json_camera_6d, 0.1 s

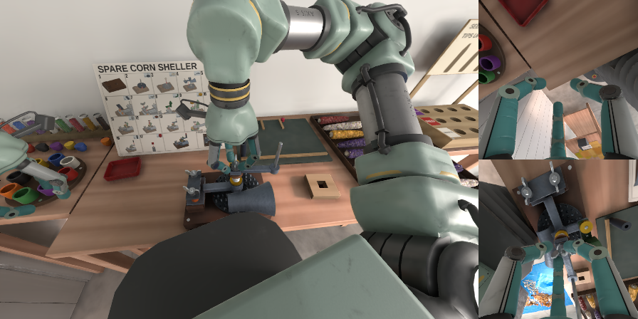R -14 9 356, 0 68 73, 70 -52 48, 22, tips 0 -19 146, 16 9 146, -16 10 146. L -386 70 317, -1 67 74, 99 -8 8, 45, tips 0 30 146, 27 -15 147, -26 -16 146. Base. Head -22 47. Camera 429, 0 -68 -73
{"right": {"position": [-0.014, 0.009, 0.356], "rotation": [-0.709, -0.517, 0.479, 0.705, -0.522, 0.481], "gripper": 0.022, "thumb": [0.000, -0.019, 0.146], "index": [0.016, 0.009, 0.146], "middle": [-0.016, 0.010, 0.146]}, "left": {"position": [-0.386, 0.070, 0.317], "rotation": [-0.110, -0.734, 0.670, 0.994, -0.076, 0.080], "gripper": 0.045, "thumb": [0.000, 0.030, 0.146], "index": [0.027, -0.015, 0.147], "middle": [-0.026, -0.016, 0.146]}, "base": [0.000, 0.000, 0.000], "head": [-0.384, 0.821]}

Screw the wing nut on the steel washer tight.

{"right": {"position": [-0.016, 0.007, 0.362], "rotation": [-0.254, -0.709, 0.658, 0.967, -0.188, 0.171], "gripper": 0.022, "thumb": [0.000, -0.018, 0.146], "index": [0.017, 0.009, 0.147], "middle": [-0.017, 0.009, 0.146]}, "left": {"position": [-0.386, 0.070, 0.317], "rotation": [-0.110, -0.734, 0.670, 0.994, -0.075, 0.081], "gripper": 0.045, "thumb": [0.000, 0.031, 0.146], "index": [0.027, -0.015, 0.147], "middle": [-0.026, -0.016, 0.146]}, "base": [0.000, 0.000, 0.000], "head": [-0.384, 0.821]}
